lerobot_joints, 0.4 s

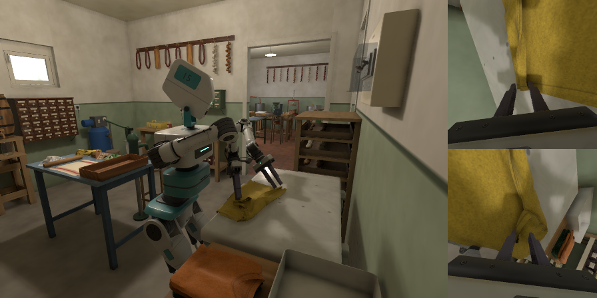R joints 115 -13 -114 104 -78 97 79, 349 -48 892, 31 -56 -77, 37 -67 64, 34. L joints 108 59 -120 129 -133 50 -20, 510 185 887, 63 -21 -75, -71 24 -67, 34. Torso joints 302. Base. Camera 640 -1013 1388, -34 91 -24, 94 35 -1
{"right_j1.pos": 115.3, "right_j2.pos": -12.9, "right_j3.pos": -113.5, "right_j4.pos": 104.5, "right_j5.pos": -77.9, "right_j6.pos": 96.6, "right_j7.pos": 79.0, "right_grip.pos": 27, "left_j1.pos": 107.9, "left_j2.pos": 58.6, "left_j3.pos": -120.5, "left_j4.pos": 128.7, "left_j5.pos": -133.2, "left_j6.pos": 50.5, "left_j7.pos": -19.9, "left_grip.pos": 27, "t1.pos": 301.7, "forward.pos": 0.0, "left.pos": 0.0, "turn_left.pos": 0.0}

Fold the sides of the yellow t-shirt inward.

{"right_j1.pos": 113.6, "right_j2.pos": -15.6, "right_j3.pos": -110.7, "right_j4.pos": 102.1, "right_j5.pos": -77.7, "right_j6.pos": 99.2, "right_j7.pos": 80.0, "right_grip.pos": 27, "left_j1.pos": 108.8, "left_j2.pos": 63.8, "left_j3.pos": -121.0, "left_j4.pos": 134.8, "left_j5.pos": -134.5, "left_j6.pos": 52.8, "left_j7.pos": -20.0, "left_grip.pos": 27, "t1.pos": 304.8, "forward.pos": -0.2, "left.pos": 0.0, "turn_left.pos": 0.0}
